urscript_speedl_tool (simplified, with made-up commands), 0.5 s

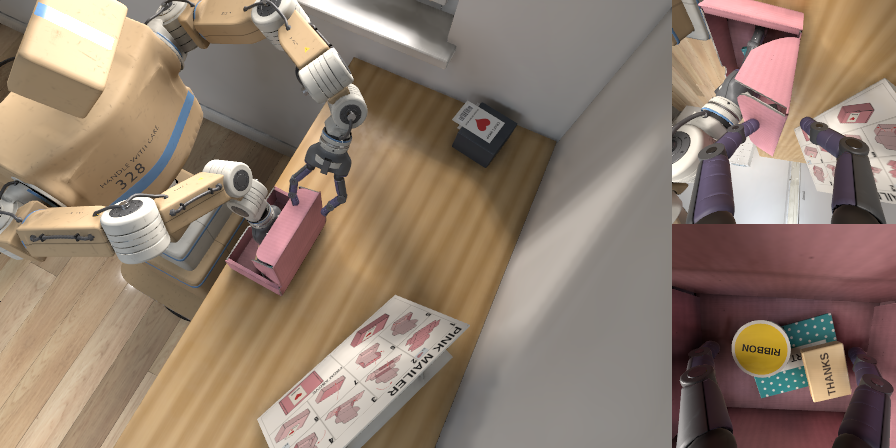R -124 1141 379, 22 97 -11, -47 1 -88, 126, tips 0 -82 141, 0 83 141. L -42 949 404, -29 82 -50, 94 14 -31, 48, tips 0 27 146, 0 -37 148. Base. Camera 1152, 1 93 36, 100 -1 0

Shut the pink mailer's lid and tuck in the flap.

right: speedl(in_tool([0.000, 0.001, 0.000, 0.00, 0.00, 0.00]), a=5)
right: rq_move(0)
right: set_thumb([0.000, 0.000, 0.000])
right: set_index([0.000, 0.000, 0.000])
left: speedl(in_tool([-0.002, 0.004, -0.002, 0.00, 0.00, 0.00]), a=5)
left: rq_move(199)
left: set_thumb([0.000, 0.000, 0.000])
left: set_index([0.000, 0.020, -0.005])
set_base([0.000, 0.000, 0.000])
